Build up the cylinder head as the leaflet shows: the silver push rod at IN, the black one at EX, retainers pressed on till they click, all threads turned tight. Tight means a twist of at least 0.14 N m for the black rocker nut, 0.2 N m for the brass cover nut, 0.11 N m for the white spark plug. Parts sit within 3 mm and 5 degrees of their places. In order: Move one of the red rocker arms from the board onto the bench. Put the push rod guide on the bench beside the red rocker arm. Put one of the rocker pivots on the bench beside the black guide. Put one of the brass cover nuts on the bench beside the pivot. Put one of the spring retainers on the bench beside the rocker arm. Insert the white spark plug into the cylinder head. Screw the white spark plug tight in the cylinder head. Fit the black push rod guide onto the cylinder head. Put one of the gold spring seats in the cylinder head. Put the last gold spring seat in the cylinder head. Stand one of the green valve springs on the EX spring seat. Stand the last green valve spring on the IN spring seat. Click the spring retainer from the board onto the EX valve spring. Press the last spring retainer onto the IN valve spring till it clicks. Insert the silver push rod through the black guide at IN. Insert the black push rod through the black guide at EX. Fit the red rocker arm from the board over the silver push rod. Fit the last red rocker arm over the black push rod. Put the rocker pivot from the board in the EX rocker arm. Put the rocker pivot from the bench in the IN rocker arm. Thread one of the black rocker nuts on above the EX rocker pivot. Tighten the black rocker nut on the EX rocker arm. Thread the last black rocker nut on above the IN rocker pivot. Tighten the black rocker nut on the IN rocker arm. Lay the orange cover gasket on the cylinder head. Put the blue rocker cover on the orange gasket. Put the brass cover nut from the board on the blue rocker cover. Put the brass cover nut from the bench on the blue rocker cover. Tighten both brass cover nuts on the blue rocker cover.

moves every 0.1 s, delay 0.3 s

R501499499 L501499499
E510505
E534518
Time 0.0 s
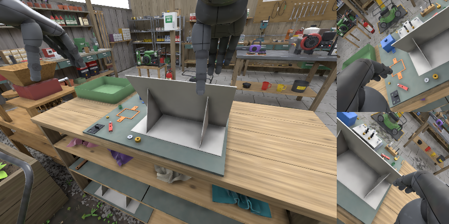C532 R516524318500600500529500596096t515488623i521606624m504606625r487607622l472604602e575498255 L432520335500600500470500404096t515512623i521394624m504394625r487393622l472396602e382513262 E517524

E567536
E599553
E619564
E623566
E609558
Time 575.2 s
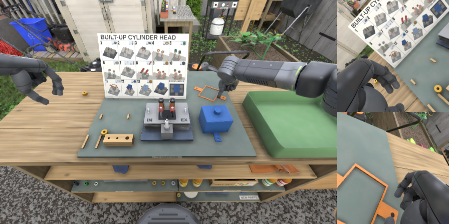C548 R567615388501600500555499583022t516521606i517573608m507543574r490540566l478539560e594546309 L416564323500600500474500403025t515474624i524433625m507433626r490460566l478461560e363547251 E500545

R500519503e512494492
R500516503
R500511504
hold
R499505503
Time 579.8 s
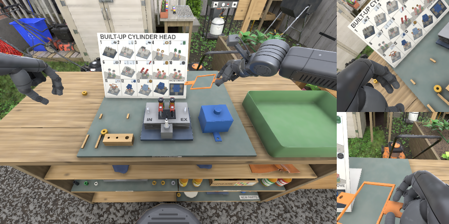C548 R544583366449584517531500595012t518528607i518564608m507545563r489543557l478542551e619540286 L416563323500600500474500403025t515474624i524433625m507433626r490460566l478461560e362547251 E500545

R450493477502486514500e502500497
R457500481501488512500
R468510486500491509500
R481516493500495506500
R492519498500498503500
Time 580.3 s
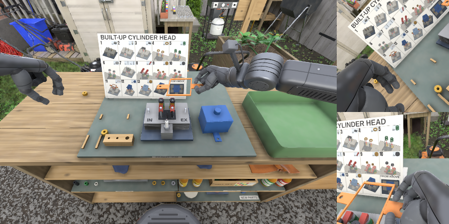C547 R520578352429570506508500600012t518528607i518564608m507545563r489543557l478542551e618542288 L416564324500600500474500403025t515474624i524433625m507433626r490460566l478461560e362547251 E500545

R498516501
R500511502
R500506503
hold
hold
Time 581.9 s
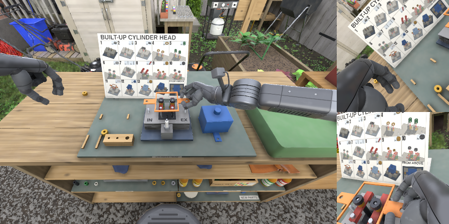C547 R511593347424565497495499600012t518528607i518564608m507545563r489543557l478542551e616552292 L416564324500600500474500403025t515474624i524433625m507433626r490460566l478461560e363547251 E500545

R500511502
R500509502500500499500
R500507502t499511495m500500499r500500499l500500499
R499505502
hold
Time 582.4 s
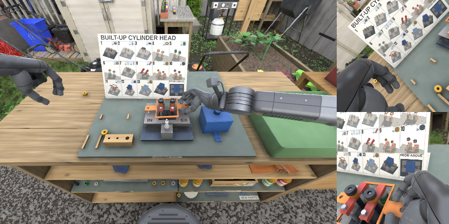C547 R511600347427568497495499600012t518528607i518564608m507545563r489543557l478542551e615554294 L416564324500600500474500403025t515474624i524433625m507433626r490460566l478461560e362547251 E500545

hold
hold
hold
hold
R500502502
R500503502
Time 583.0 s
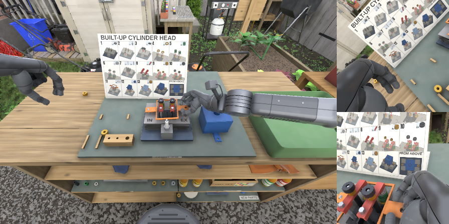C547 R511601347427568497495499600012t517528607i518564608m507545562r490543556l478542551e615555294 L416564324500600500474500403025t515474624i524433625m507433626r490460566l478461560e362547251 E500545

R500505502
R499506502
R499506502500500496500
R499505502500501492500
R498503502499502487500
R498503502499502483500
R498503502500501480500
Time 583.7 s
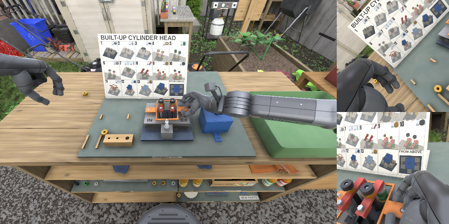C547 R511603347429571498496499600012t517528607i518564608m507545562r490543556l478542551e614555295 L416564324500600500474500403025t515474624i524433625m507433626r490460566l478461560e362547251 E500545

R498503502500501480500e485475511
R498503502500501480500
R498503502500501480500
R498504502500500479500
R497504502499500480500
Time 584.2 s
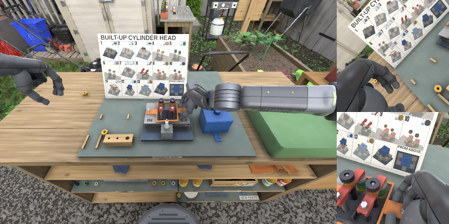C547 R511604347455589500499500600012t516528607i518564608m507545562r490543556l478542551e604546303 L416564324500600500474500403025t515474624i524433625m507433626r490460566l478461560e363547251 E500545

R498504502499500483500
R498504502500500488500e483482505
R499503502500500494500e494485500
hold
hold
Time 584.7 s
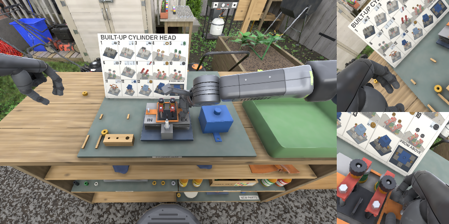C547 R512606347487599500499500600012t516528607i518564608m507545562r490543556l478542551e592538309 L416564324500600500474500403025t515474624i524433625m507433626r490460566l478461560e363547251 E500545

hold
Rt501506498i501494498
Rt499500500i500499500
Rt500499500i500501500
Rt500498500i500502500
Rt500497500i500503500
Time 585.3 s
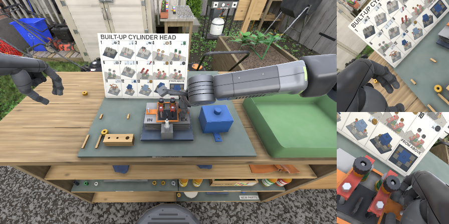C548 R512606347490599500499500600012t516528607i518564608m507545562r490543556l478542551e591537310 L416564323500600500474500403025t515474624i524433625m507433626r490460566l478461560e363547251 E500545

Rt500495500i499506500m500499505r500499502l500499501
Rt500497499m500499506r500498506l501498505
Ri499503499m500500506r500499505l501498504
Rm500500506r500499503l501499506
Rm500499505r501498504
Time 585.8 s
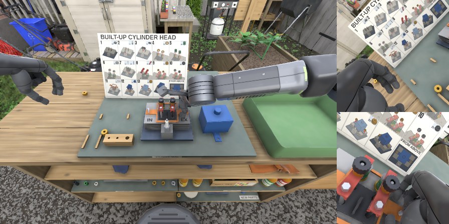C548 R512606347490599500499500600017t516524607i517568608m507545564r490543556l478542551e591537310 L416564323500600500474500403025t515474624i524433625m507433626r490460566l478461560e363547251 E500545

R499500502m500499504l501499504 L503501502
R499497502r500499503l500500502 L509502503500501500500
R499490502l500500501 L521504505t500506500i500494500m500494500
R499481501r500501501 L536507507500502500500m500493500
R504473500500499499500r500501501 L549509509500503500500e506485517
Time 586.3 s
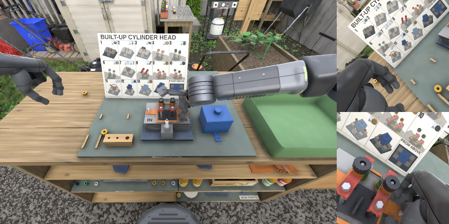C548 R512606347490599500499500600019t516523606i517571607m507543573r491539564l479539558e591537310 L416564323500600500474500403025t515474624i524433625m507433626r490460566l478461560e363547251 E500545

R513470498500498499500 L557510510500504500500e511478525
R525470494499497499500 L561510511500504500500
R536473489499496499500 L561510510500503499500
R545477486500495498500e548487456 L561510510500503499500
R549478484500495498500e550491449 L562510510500504499500
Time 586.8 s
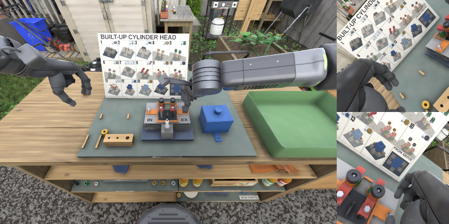C548 R516593345491600500498500600019t516523606i517571607m507543574r490540566l478539559e598530304 L440568327499600500469500405037t515479624i524427625m507427626r490460566l478461560e370537270 E500545

R550478484499495498500 L561511510500504499500
R550479484499494497500 L560511510500503499500
R550479484500494497500 L560511511500503499500e546482534
R549479484500494497500 L559510511500504500500e549482530
R549478484499494498500 L560510510500504500500e551485527
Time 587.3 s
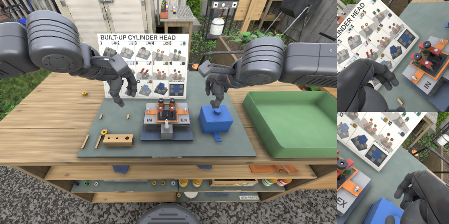C547 R541580337494600500489500599019t516523606i517571607m507543574r490540566l478539559e619531282 L472574332500600500463500407037t515479624i524427625m507426626r490460566l478461560e389530295 E500545

R549478484499494498500 L560511510500503499500e555489524
R547480486500495498500 L561512510500503499500e556491520
R541482488500496498500 L561511511500504499500e556494516
R530487491499497498500 L560511511500504499500e557496512
R518491496499498498500 L561511511500504499500e559497508
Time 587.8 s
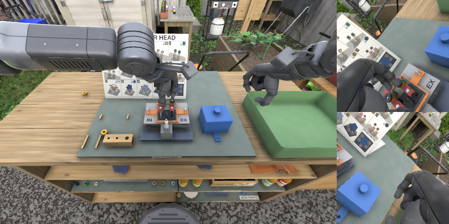C547 R568568328498600500478500598019t516523606i517571607m507543574r490540566l478539559e632540258 L504579336500600499458499409037t515479624i524427625m507426626r490460566l478461560e418527311 E500545

R508496499 L558512510501503500500
R503499501500499500500 L553514509501503500500
L542515508e541512501
L528517506500502499500e526518501
L514516505e514514501
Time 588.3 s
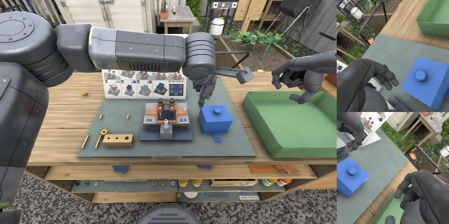C547 R580563324501600500474500597019t516523606i517571607m507543574r490540566l478539559e634544252 L533584341500600499452499412037t515479624i524427625m507426626r490460566l478461560e442531316 E500545

Re503508485 L504512503e506507501
L501506502e502501500
hold
hold
hold
